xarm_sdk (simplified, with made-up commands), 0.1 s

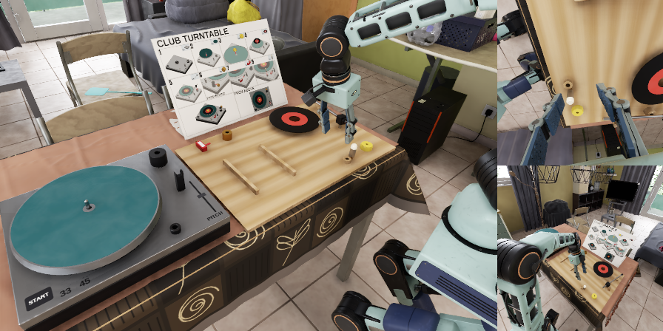R 415 10 118, -3 -33 -94, 100 -4 -2, 62. Base. Camera 92 715 583, 53 -57 -63, -72 -69 2
arm.set_servo_cartesian([415.3, 9.6, 118.0, -178.6, 19.1, 88.4])
arm.set_gripper_position(383)
base.move(0.0, 0.0, 0.0)

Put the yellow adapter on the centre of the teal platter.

arm.set_servo_cartesian([400.3, -40.0, 116.0, -178.9, 21.3, 74.7])
